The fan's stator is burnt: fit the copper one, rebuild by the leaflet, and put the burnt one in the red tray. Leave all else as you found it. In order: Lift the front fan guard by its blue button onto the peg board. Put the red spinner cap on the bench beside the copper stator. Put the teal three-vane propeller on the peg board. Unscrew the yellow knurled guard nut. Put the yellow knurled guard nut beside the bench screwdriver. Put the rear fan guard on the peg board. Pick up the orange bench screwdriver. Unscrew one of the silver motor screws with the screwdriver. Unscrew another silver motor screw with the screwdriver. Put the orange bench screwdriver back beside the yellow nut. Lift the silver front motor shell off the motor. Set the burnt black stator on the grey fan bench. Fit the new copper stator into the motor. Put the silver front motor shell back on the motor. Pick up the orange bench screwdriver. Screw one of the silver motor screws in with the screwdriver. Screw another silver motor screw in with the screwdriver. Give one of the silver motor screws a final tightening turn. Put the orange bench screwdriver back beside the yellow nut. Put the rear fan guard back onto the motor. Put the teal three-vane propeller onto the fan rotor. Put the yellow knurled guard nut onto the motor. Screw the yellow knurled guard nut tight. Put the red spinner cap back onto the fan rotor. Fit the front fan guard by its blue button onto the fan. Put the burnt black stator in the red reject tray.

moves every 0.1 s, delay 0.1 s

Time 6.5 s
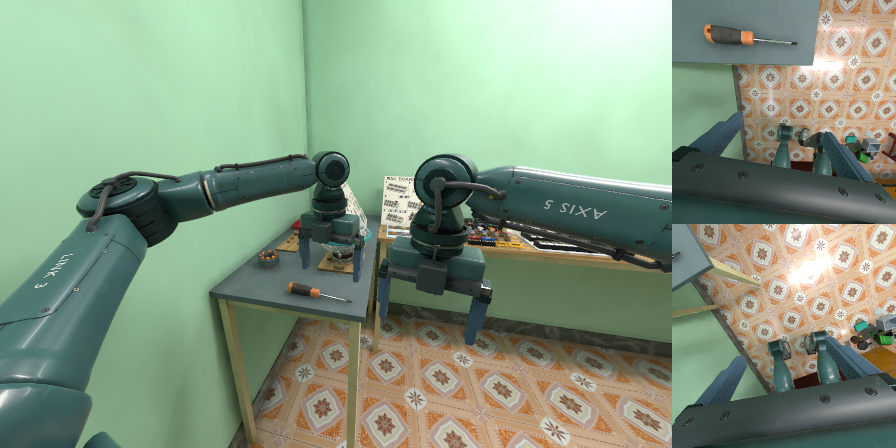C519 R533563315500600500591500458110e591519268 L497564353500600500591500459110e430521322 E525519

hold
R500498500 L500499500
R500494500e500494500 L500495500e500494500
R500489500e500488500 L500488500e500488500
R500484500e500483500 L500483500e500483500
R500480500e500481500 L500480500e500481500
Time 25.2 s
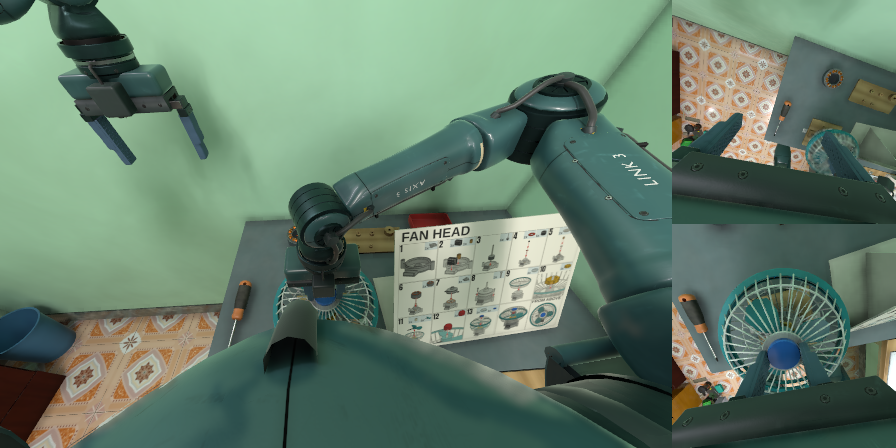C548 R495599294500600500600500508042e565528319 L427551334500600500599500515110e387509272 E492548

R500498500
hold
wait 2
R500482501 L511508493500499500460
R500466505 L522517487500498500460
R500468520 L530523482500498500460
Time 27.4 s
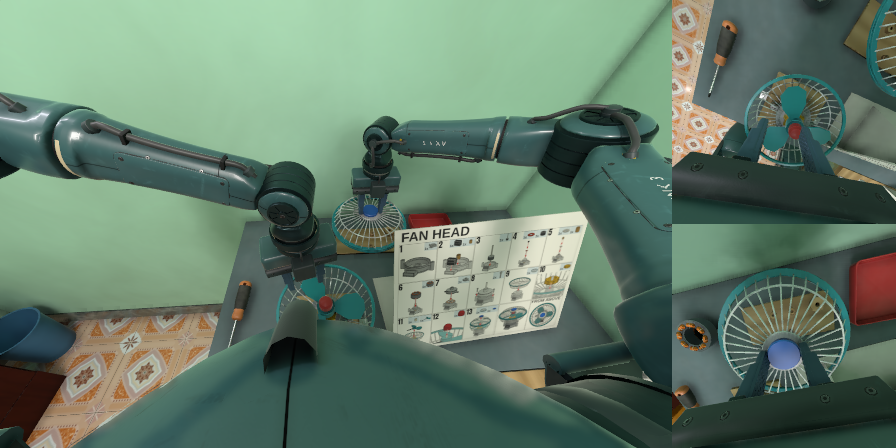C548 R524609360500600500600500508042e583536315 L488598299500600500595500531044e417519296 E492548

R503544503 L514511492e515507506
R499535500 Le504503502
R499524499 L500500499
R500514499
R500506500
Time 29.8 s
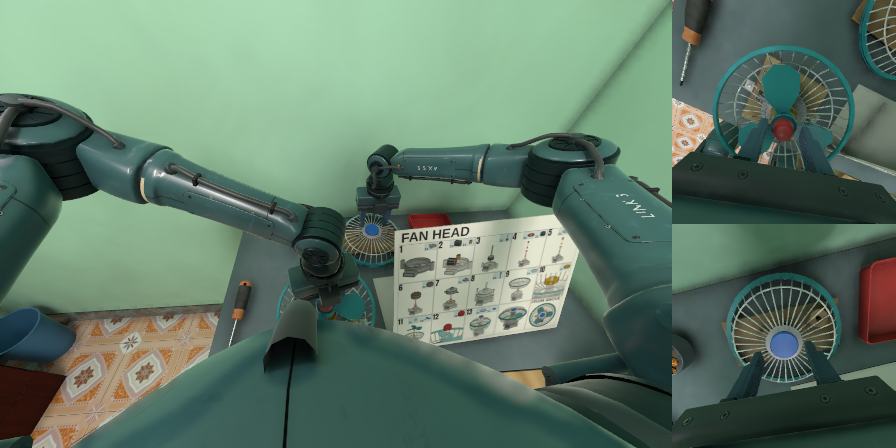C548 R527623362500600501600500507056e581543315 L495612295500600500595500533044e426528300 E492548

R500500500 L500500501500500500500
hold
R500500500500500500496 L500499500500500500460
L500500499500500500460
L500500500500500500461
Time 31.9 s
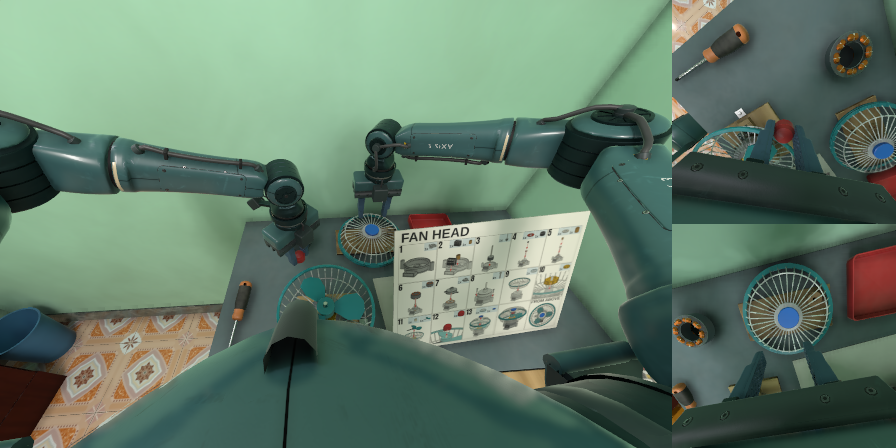C548 R523606353500600501600500508052e585535314 L477612325500600499561501579026e413529296 E492548

R477500451 L484535527501478500500
R477500451499500501500 L490543517500479501500
R476500451e492497503 L496548508500479500500
R476500452e486496505 L500546502501482500500
R476500452 L501538499501490500500
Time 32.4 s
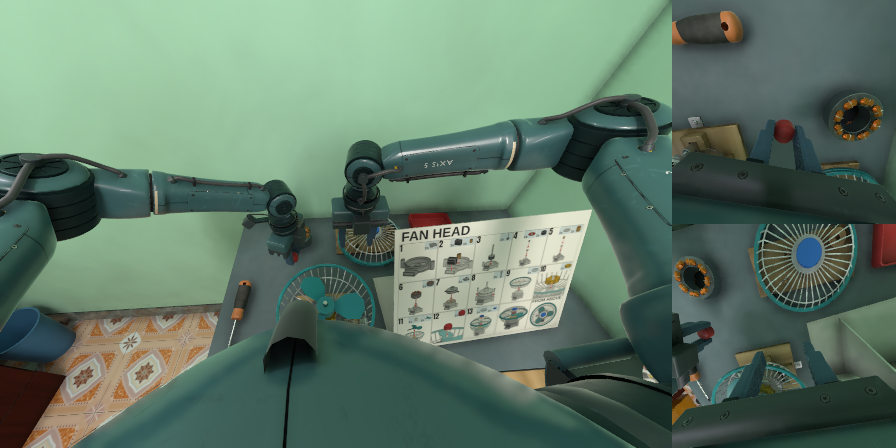C548 R509604323500600500600500508052e582532315 L470635335500600499521501598026e417544297 E492548

R476500452 L501528499
R476501452 L500518500e506509500
R477501454 L500510500
R481502460
R486503470
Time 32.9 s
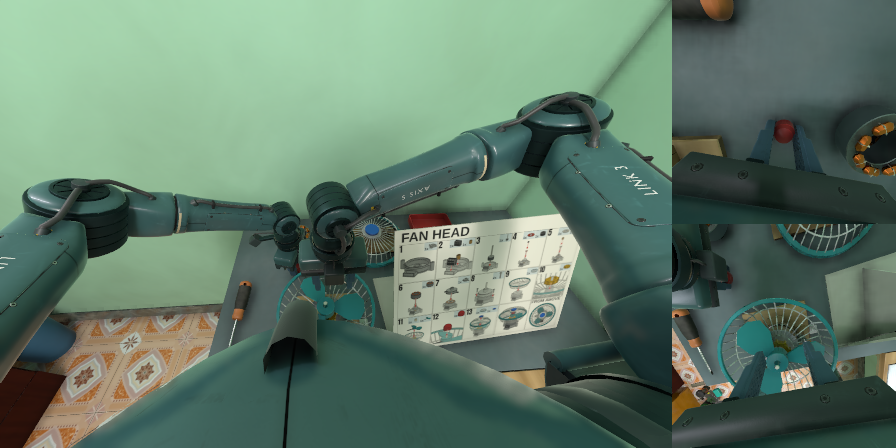C548 R497606298500600500600500508052e567533319 L470645335500600500519500598026e419550297 E492548

R493502486
hold
R500500500
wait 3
L500502500
L500503500
L500500500
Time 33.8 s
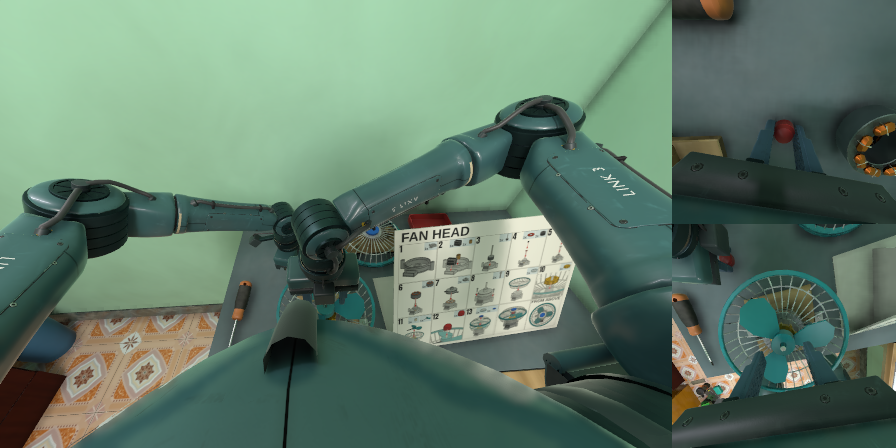C548 R495606294500600500600500508052e564534320 L470645335500600500519500598026e419550297 E492548

hold
hold
hold
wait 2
L500500500500500500514
hold
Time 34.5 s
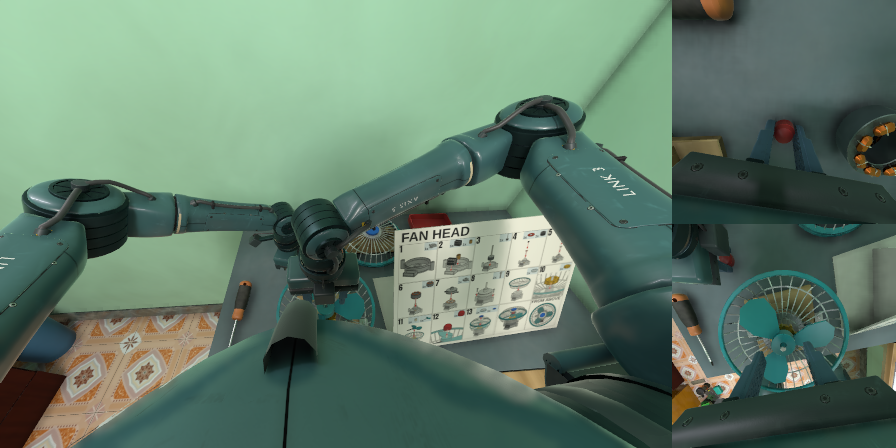C548 R495606294500600500600500508052e564534319 L470645335500600500519500598027e419550297 E492548

hold
hold
R500502500 L500498500
R499509500 L500491500
R499516500 L500484501
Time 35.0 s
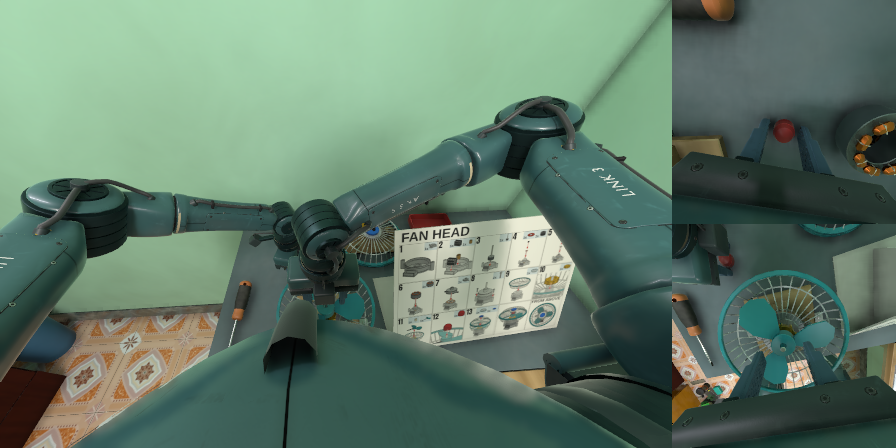C548 R495607294500600500600500508052e564534319 L470644335500600500519500598040e419550297 E492548

R500516500 L500478500
R500511500 L500478500
R500505500 L500488499
hold
R500500500
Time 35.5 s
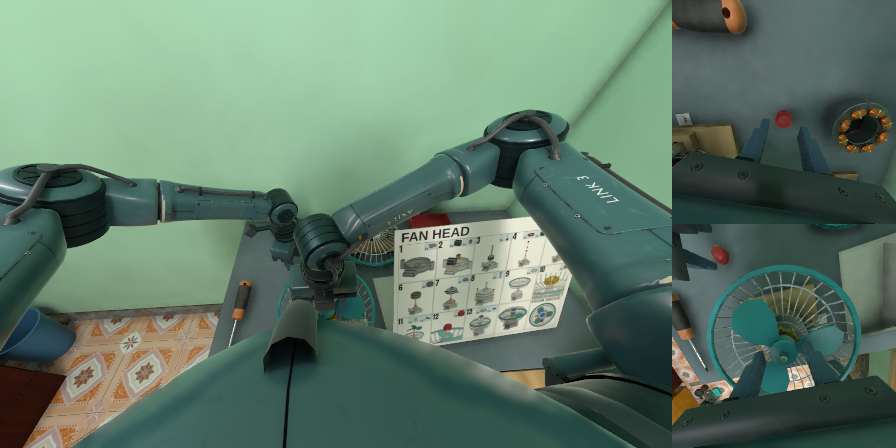C548 R495613294500600500600500508052e563538319 L470635335500600500519500598040e416545297 E492548

hold
R500500500500500500460
R500500500500500500460
R500500500500500500460
R500500500500500500462
hold
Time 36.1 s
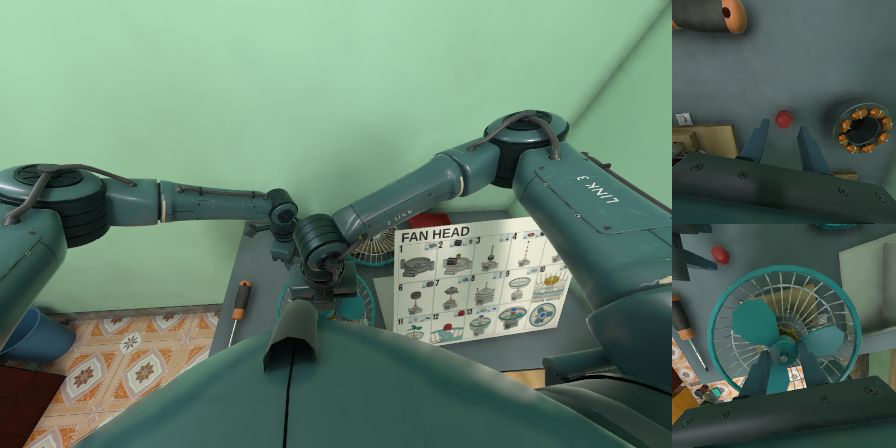C548 R495613294500600500600500507037e563538319 L470636335500600500519500598040e416545297 E492548

hold
R500499500
R500494500
R500486500
R500476500
R500467500
R500457500
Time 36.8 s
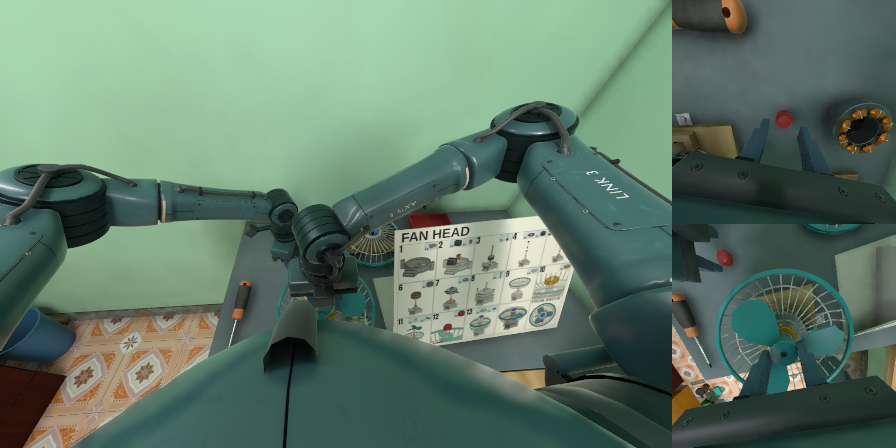C548 R495605294500600500600500508037e565532319 L470636335500600500519500598040e416545297 E492548

R499451500
R499448500
R501449502
R504451509e510473493
R508458518
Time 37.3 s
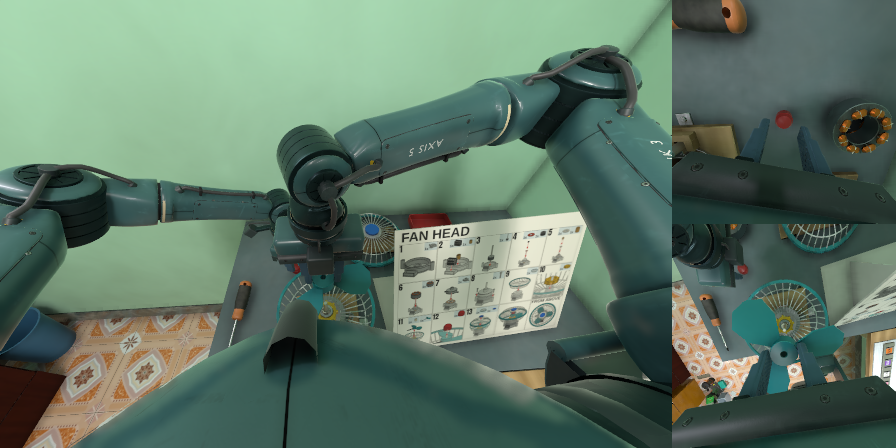C548 R495580295500600500600500508037e567521318 L470636335500600500519500598040e416545297 E492548

R515474531
R521489542
R523497547
R523500547
R523501547
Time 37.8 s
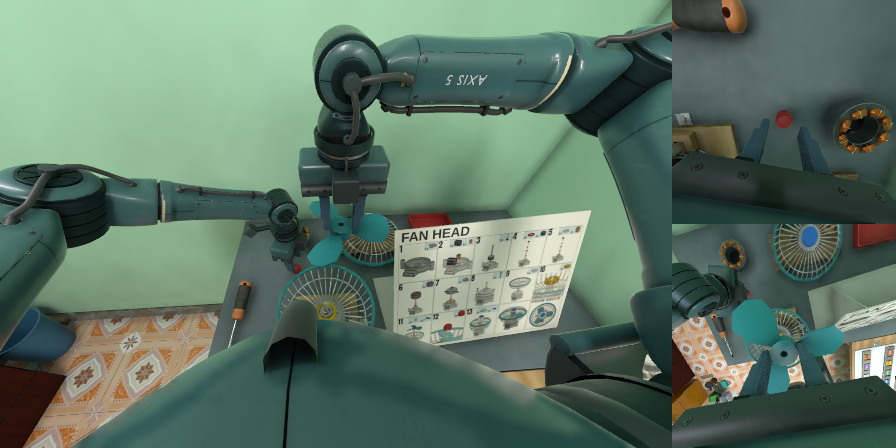C548 R504567313500600499600500508037e579518314 L470635335500600500519500598040e416545297 E492548

R524501546
R523500546e511502496
R523500547
R523500548
R523502546
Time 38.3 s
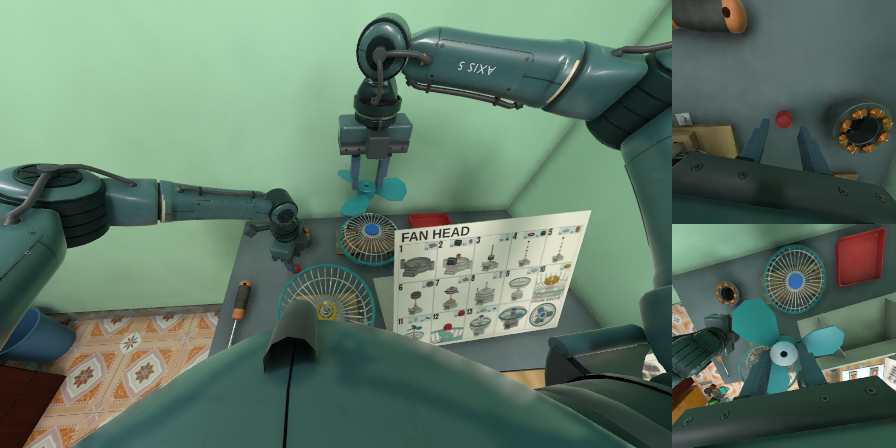C548 R517567342499600499600501508037e587521312 L470635335500600500519500598040e416545297 E492548

R522506545
R520515541501500499500
R513531527
R506545514
R502551505
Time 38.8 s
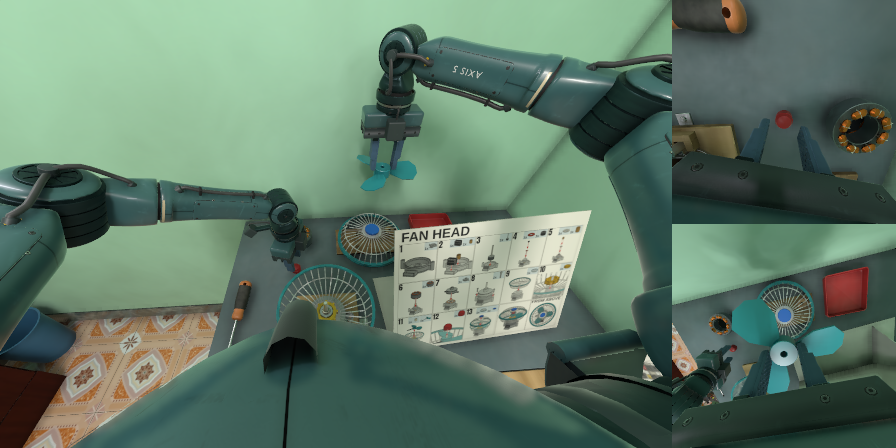C548 R527575361500600499600500508037e585526314 L470635335500600500519500598040e416545297 E492548

R500552501
R499552499e499520501
R499552499
R500551500
R500548500
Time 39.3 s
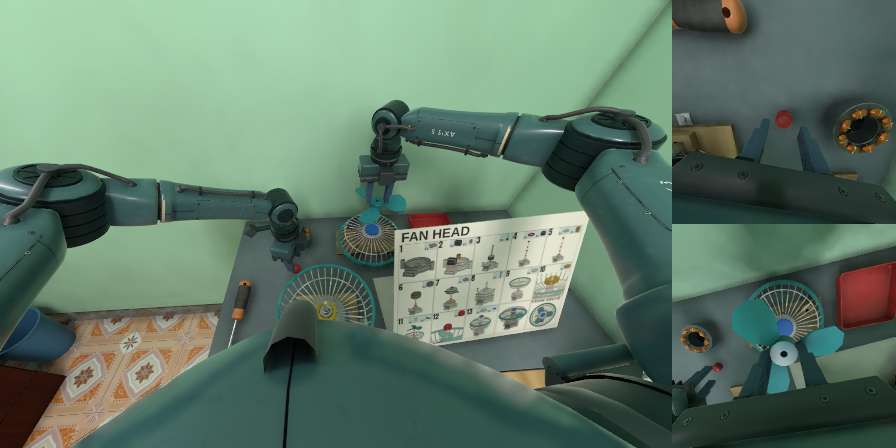C548 R527606362500600500600500508037e584541315 L470635335500600500519500598040e416545297 E492548

R500540500
R500531499
R500520499
R500510500
R500503500
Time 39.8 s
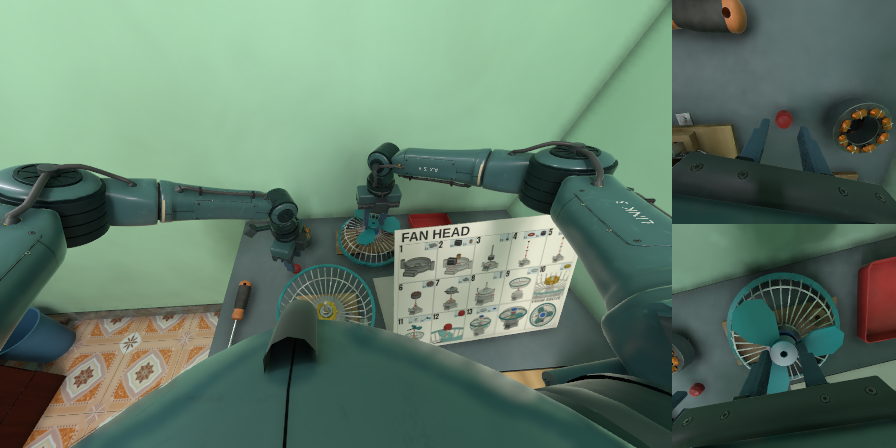C548 R527624362500600500600500507037e582548315 L470635335500600500519500598040e416545297 E492548

R500501500
hold
hold
R500501500500500500511 L500500501500500500522
hold
hold
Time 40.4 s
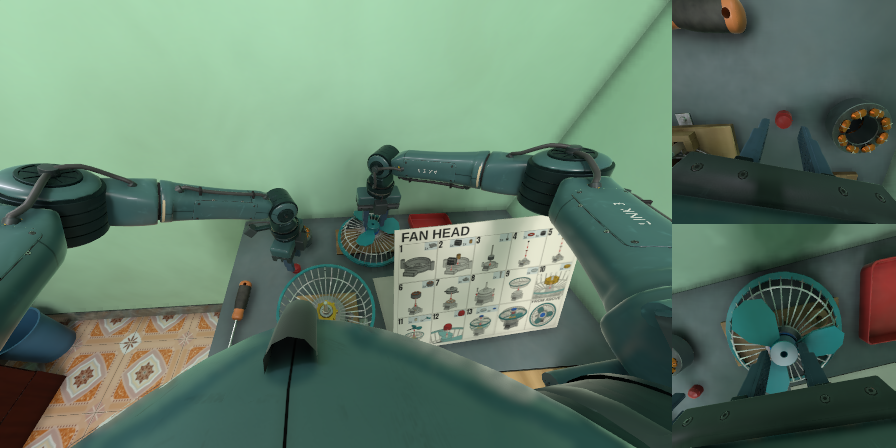C548 R527625362500600500600500508044e582548315 L470635335500600500519500598045e416545297 E492548

hold
hold
hold
R500498500 L500496500500506500500
R500492500 L500482500500524500500e497486500
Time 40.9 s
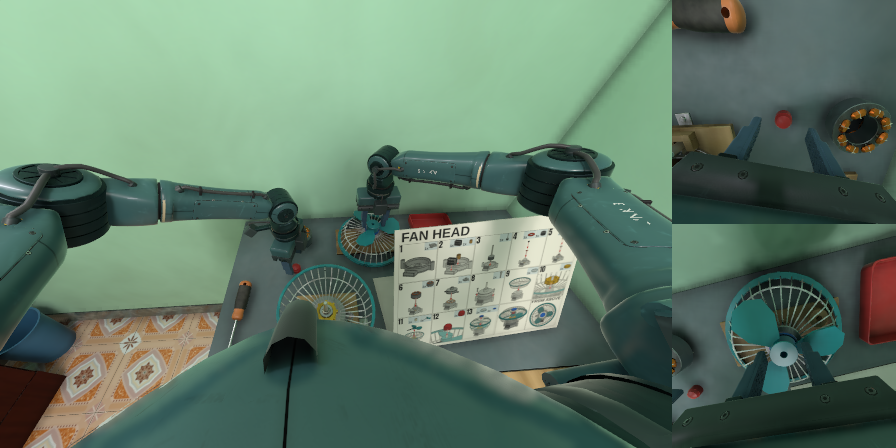C548 R527624362500600500600500508048e582548314 L470635335500600500523500597062e416544297 E492548

R500485500 L500469500500541500500e495480500
R500480500 L500463500500549500500e492478498
R500482500e503494500 L500462499500552500500e493479497
R500489500e501494501 L500461500500553500500e492480497
L500462500500553501500e495481497
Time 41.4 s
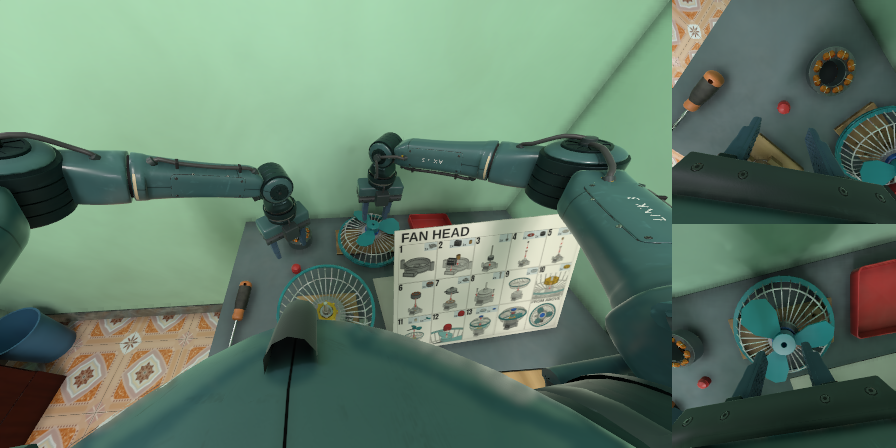C548 R527616362500600500600500507048e583544315 L470615335500600500591500542062e412533296 E492548

L500462501500553501500e496482497
L501462499499553500500e495483496
L502463496499553500500e496484496
L505467491500553501500e496487496
L512475481500553501500e500489498
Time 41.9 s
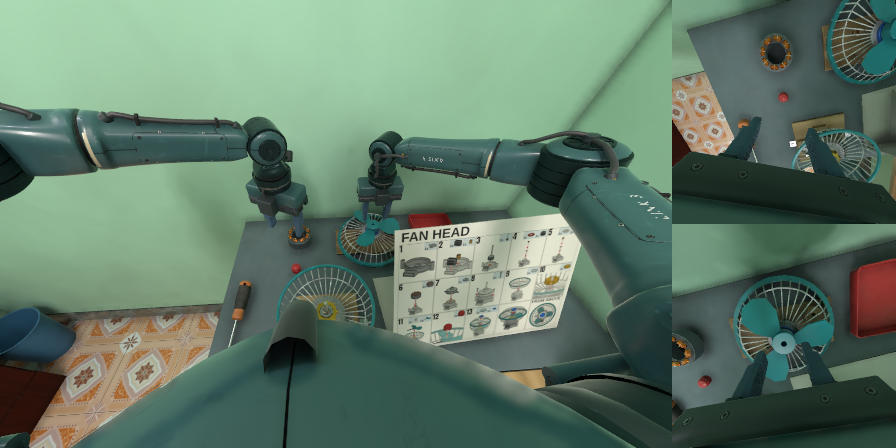C548 R527616362500600500600500507048e583544315 L471596334500600500589500454062e410525294 E492548

L517484473500553500500e501492499
L519493468499553500500e503497501
L519499467499553500500e506501503
L521501467500553500500e508501504
L521500467500553500500e511502505
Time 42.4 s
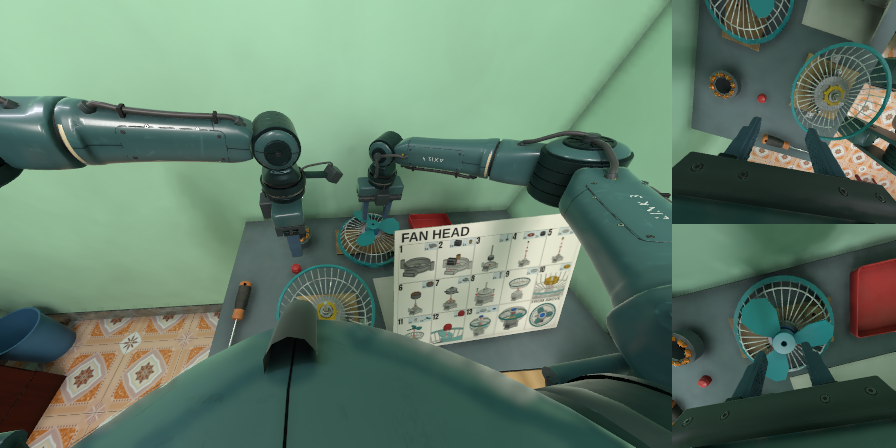C548 R527616362500600500600500508048e583544315 L481591318500600500508500400062e411522294 E492548

L521500467500553500500e511501505
L520502467500553500500e514503506
L519505468500552500500e516503506
L518511471499553500500
L514521479499552500500
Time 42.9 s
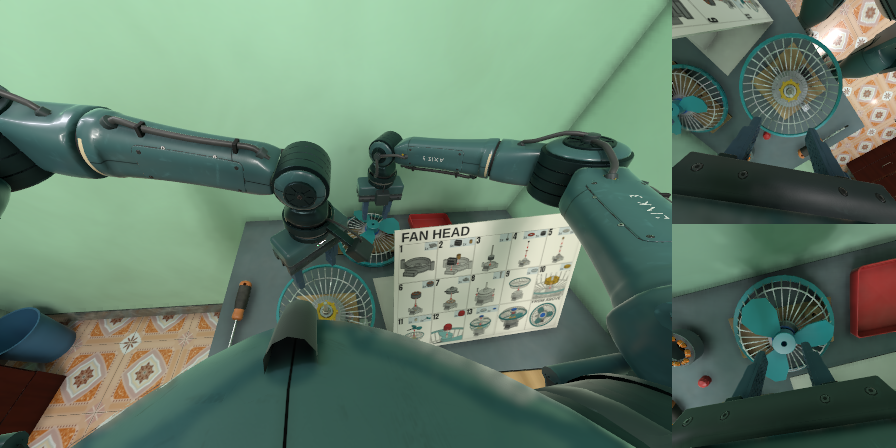C548 R527616362500600500600500508048e583544315 L492592300500600500419500441062e417522297 E492548

L509531487500552500500
L503536494500552500500e508519504
L501537498500552500500e506517503
L500536500500550500500e505517503
L500531500500543500500e505513502
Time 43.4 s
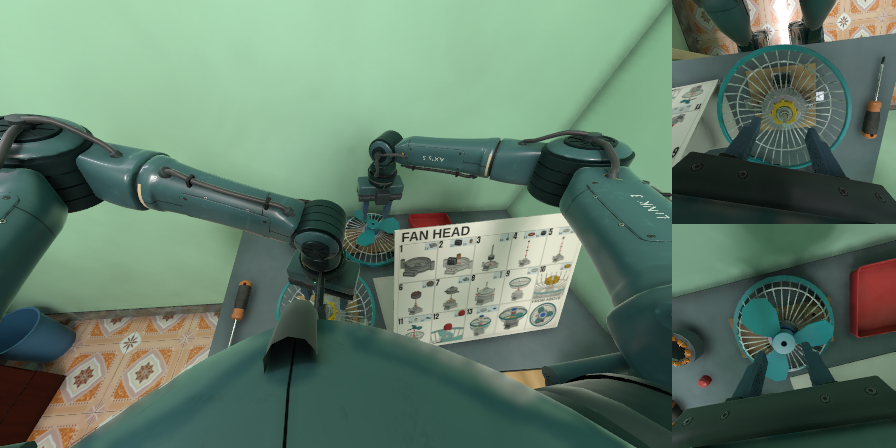C548 R527617362500600500600500507048e583544315 L495613295499600500410500544062e424535300 E492548

R500501500 L500517500500523499500
L500504500500507499500
hold
hold
L500500501
hold
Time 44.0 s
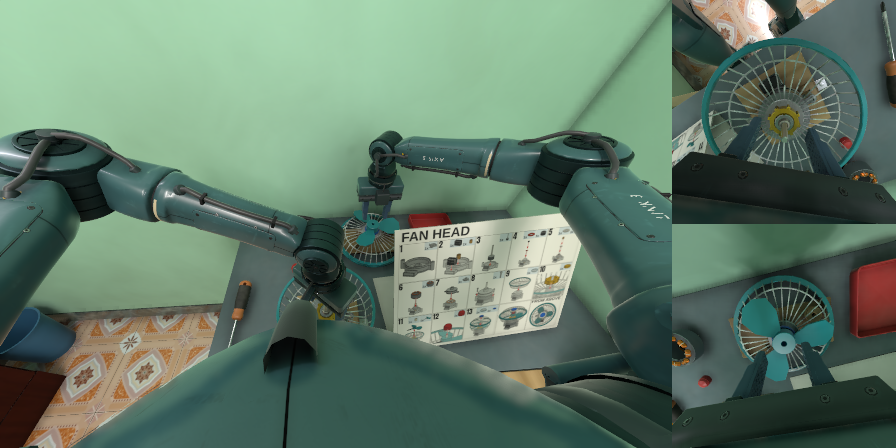C548 R527616362500600500600500508048e583544315 L495616295500600500421500562062e425536300 E492548

hold
L500508499
L500516499
L500517500
L500513500
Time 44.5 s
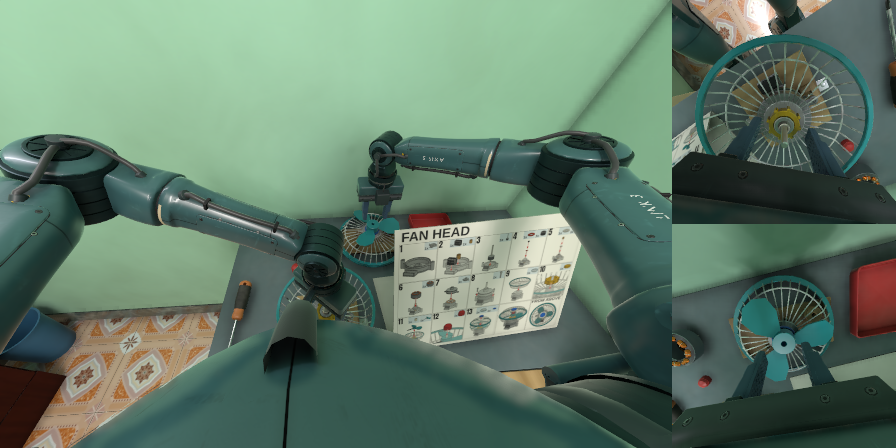C548 R527616362500600500600500508048e583544315 L495620295500600500421500562062e425538300 E492548

L500507499
hold
hold
L500500501500500500460
L500500501500500501460
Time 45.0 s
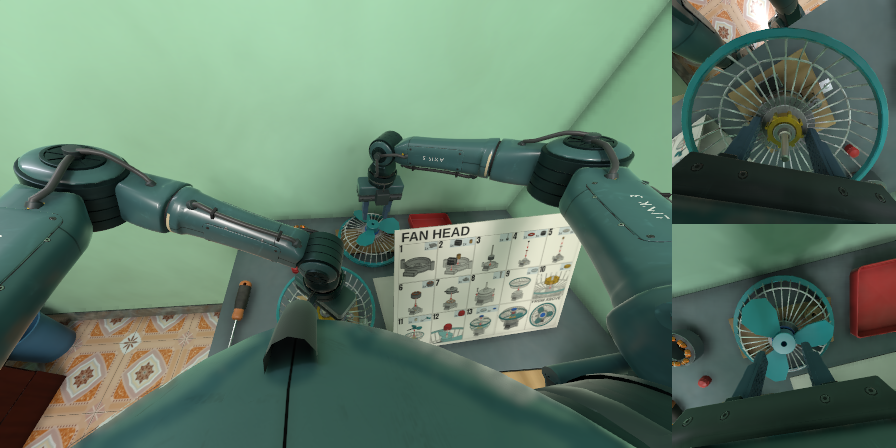C548 R527616362500600500600500508048e583544315 L495623295500600500421500562062e426540300 E492548

L500500500500500500460
L500500500501500500460
L500500500500496500490
L500500500500475500490
L500500500500453500490
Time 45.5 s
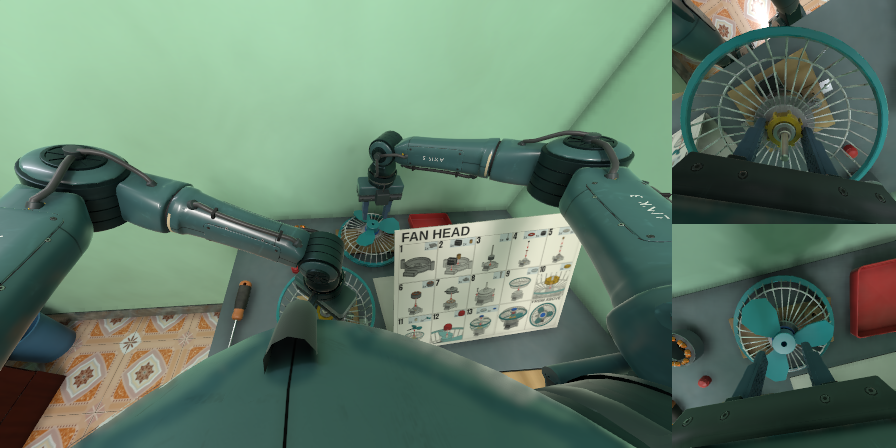C548 R527616362500600500600500508048e583544315 L495623295500600500417500556050e426541300 E492548

L500500500500443500500
L500500500500441500500e497510498
L500500500500441500500
L501500500500441500500
L501500500500441500500
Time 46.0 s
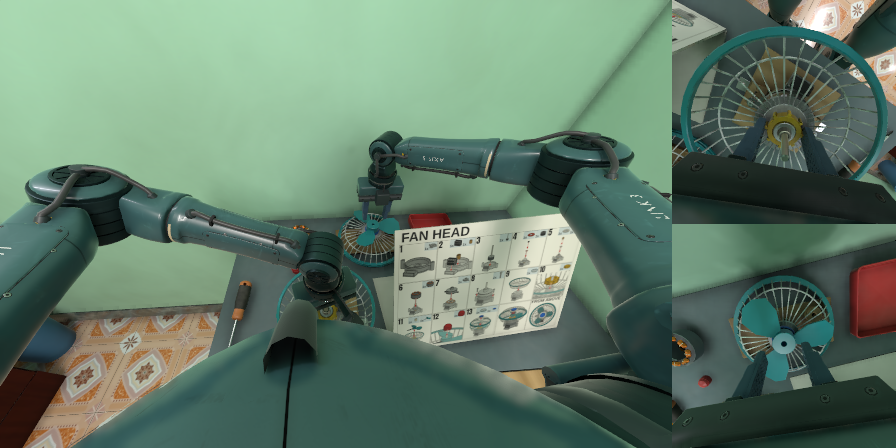C548 R527616362500600500600500508048e583544315 L495623295500600500412500453050e424546299 E492548

L501500500500441500500e497512497
L501500500500442499500
L501500500500442499500
L502500500500441500500e498512497
L502500501500441500500
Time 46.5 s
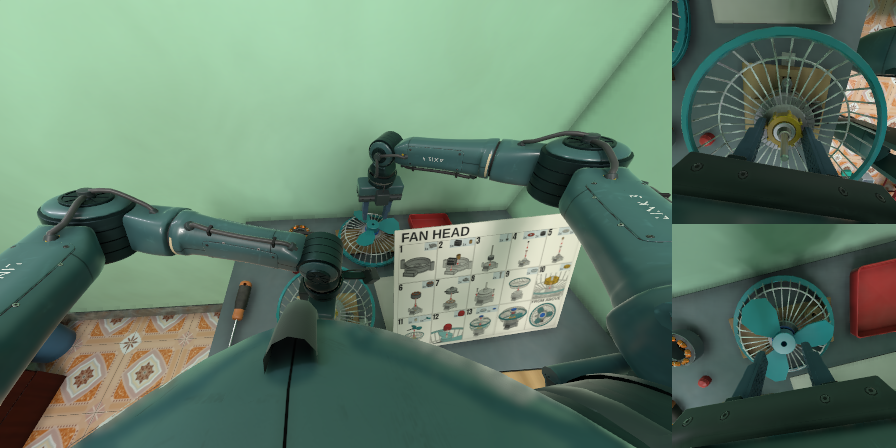C548 R527616362500600500600500508048e583544315 L495623295500600500503500400050e422554297 E492548

L502500501501441499500
L502500501501441499500
L502500501501441499500
L502499502501441500500e499513495
L501499502501442500500
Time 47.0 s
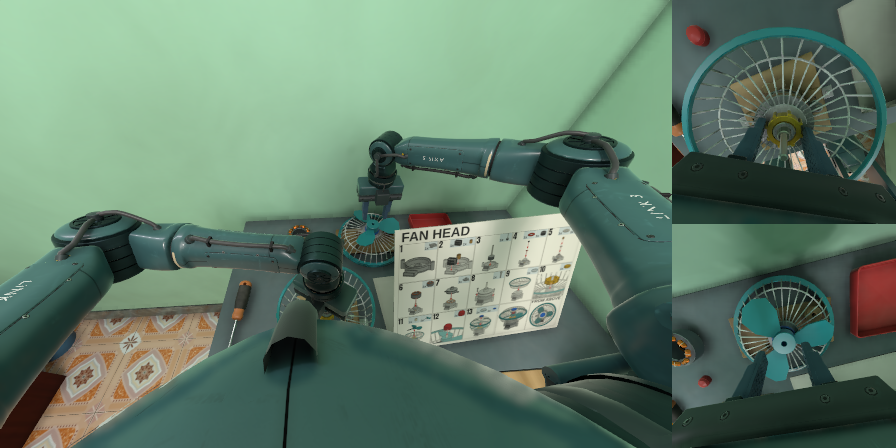C548 R527616362500600500600500508048e583544315 L495623295500600500592500460050e421562294 E492548

L501499502501441499500
L501499502501441500500
L501499502500441500500e501515493
L501499502501442499500
L500499502501445500500
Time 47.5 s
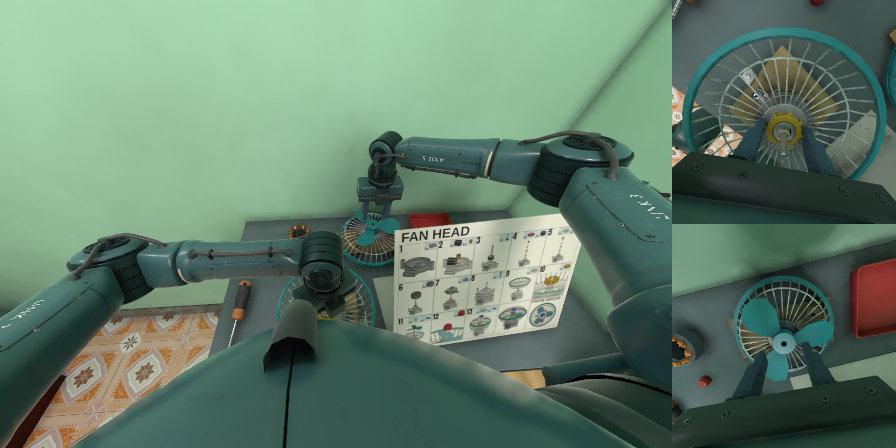C548 R527616362500600500600500508048e583544315 L495623295500600500568500573050e421573289 E492548

L500499502500466500500
L500499501501488499500
hold
hold
L500500501501500500510
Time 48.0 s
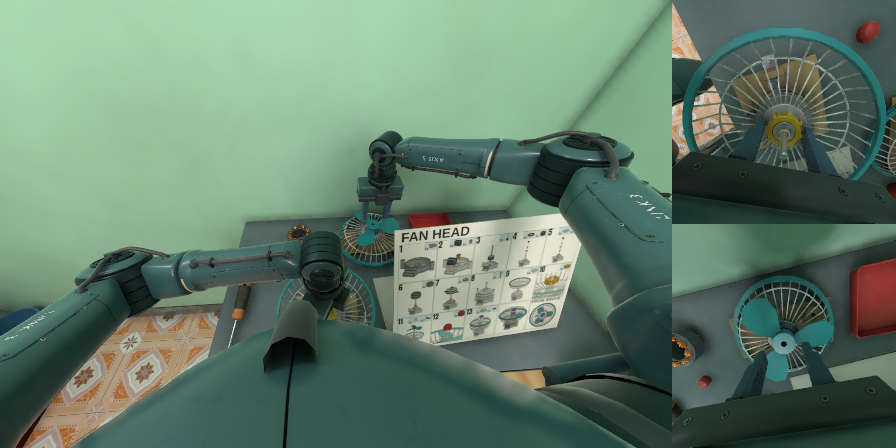C548 R527616362500600500600500508048e583544315 L495623295500600500542500591050e421576287 E492548

L500500501501500500508
L500500500
hold
L500500500500505500500
L500500500500525500500
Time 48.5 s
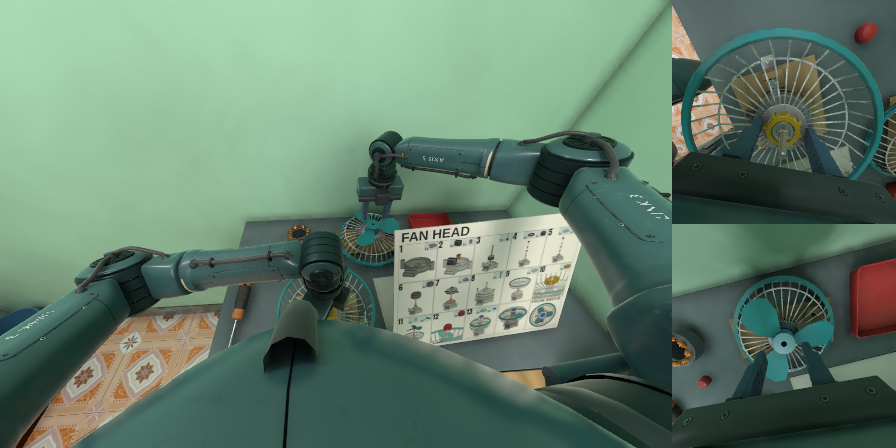C548 R527616362500600500600500508048e583544315 L495623295500600500545500589058e421576288 E492548

L500500500500547500500e498482510
L500500500500557500500
L500500500500559501500
L500500499500559501500
L500500500500560500500
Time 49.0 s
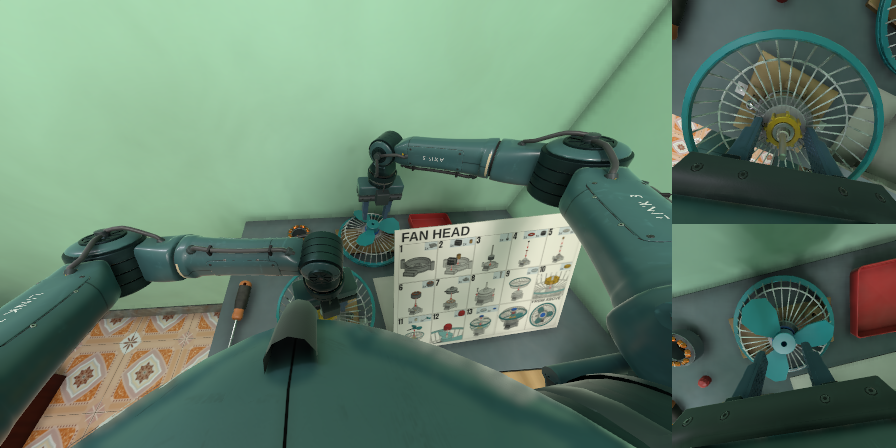C548 R527616362500600500600500508048e583544315 L495623295500600501598500520058e420568292 E492548

L500500500499558500500e500480508
L500500500500558501500
L500500500500559500500
L500500500500558500500
L500500500500559500500
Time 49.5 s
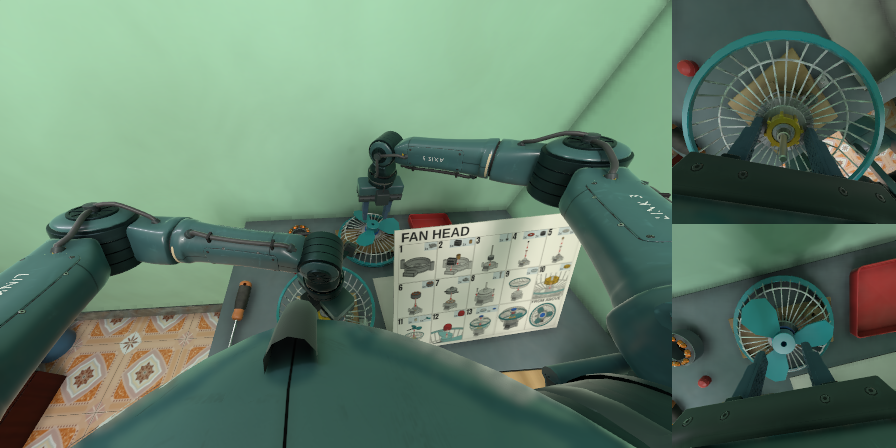C548 R527616362500600500600500508048e583544315 L495623295500600500561500421058e421559296 E492548

L500499500500559501500
L500499500500559501500e504482506
L500500500500559500500
L500500500500559500500
L500500500500559500500
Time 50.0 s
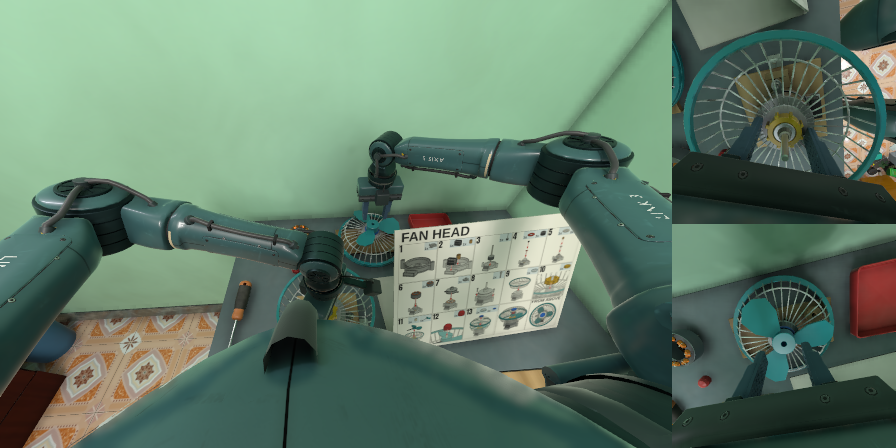C548 R527616362500600500600500508048e583544315 L495623295500600500454500411058e422550298 E492548

L500500500500559500500
L500500500500559500500
L500500500500558500500e505486503
L500500500500559500500
L499500500500559500500
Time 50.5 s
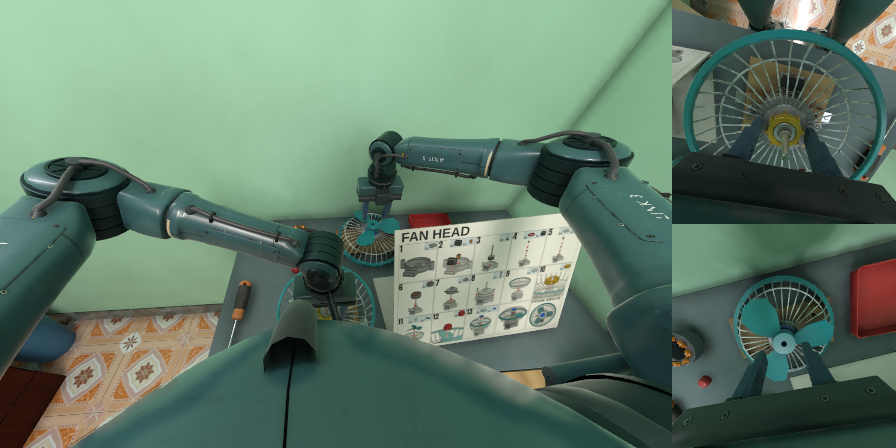C548 R527616362500600500600500508048e583544315 L495623295500600500400500503058e424544300 E492548

L500500500500555500500
L500500500500534500500
hold
hold
L500500500500500500500
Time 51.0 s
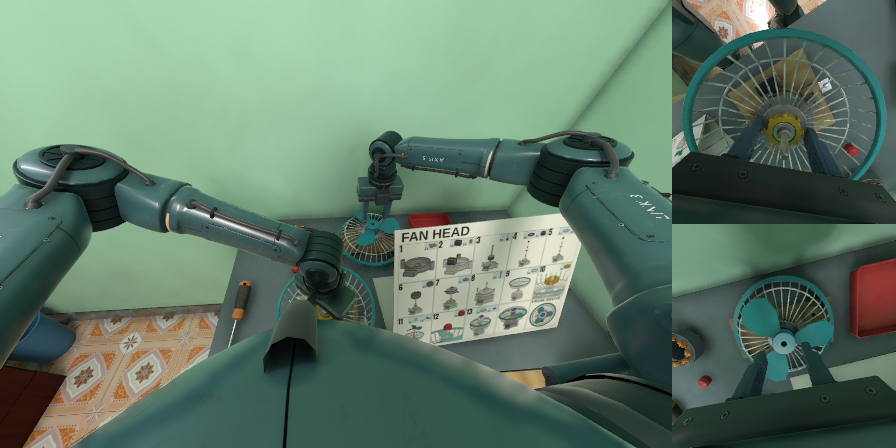C548 R527616362500600500600500508048e583544315 L495623295500600500421500562058e425540300 E492548

hold
L500500500500500500460
L500500500500500500460
L500500500500500500460
L500500500500500500490
L500500500500496500490
